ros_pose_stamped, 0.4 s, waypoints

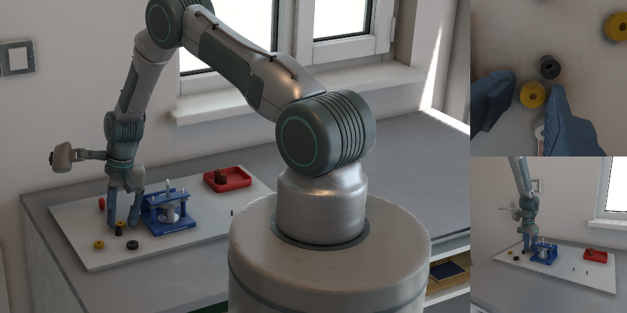R 650 165 33, 4 13 -99, 26 96 14, 32. Base. Camera -915 680 977, 80 -43 -43, -47 -88 1
pose: {position: {x: 0.6502, y: 0.1646, z: 0.0330}, orientation: {x: 0.133, y: 0.989, z: 0.069, w: 0.009}}
gripper: {position: 0.0322}
base: {forward: 0.0000, left: 0.0000, turn_left: 0.000}

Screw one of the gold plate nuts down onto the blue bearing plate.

pose: {position: {x: 0.6503, y: 0.1624, z: 0.0255}, orientation: {x: 0.133, y: 0.989, z: 0.069, w: 0.010}}
base: {forward: 0.0002, left: 0.0001, turn_left: 0.000}
